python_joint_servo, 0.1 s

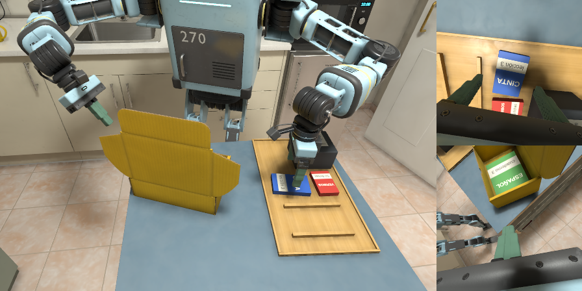R joints 93 52 -89 97 111 -63 -43, 480 -187 155, -1 55 -83, 98 -14 -10, 0. L joints 75 61 -73 101 77 -87 -41, 445 362 82, 0 0 -100, -98 -18 0, 96. Torso joints 503. Base. Camera 1023 279 612, -74 -18 -64, -26 97 3
right.servo_j([1.627, 0.910, -1.545, 1.690, 1.936, -1.107, -0.742])
right.gripper.move(0.000)
left.servo_j([1.317, 1.072, -1.268, 1.770, 1.349, -1.517, -0.719])
left.gripper.move(0.096)
torso.move(0.503)
base.move(0.000, 0.000, 0.000)

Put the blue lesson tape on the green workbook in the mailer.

left.servo_j([1.299, 1.070, -1.274, 1.762, 1.336, -1.497, -0.717])
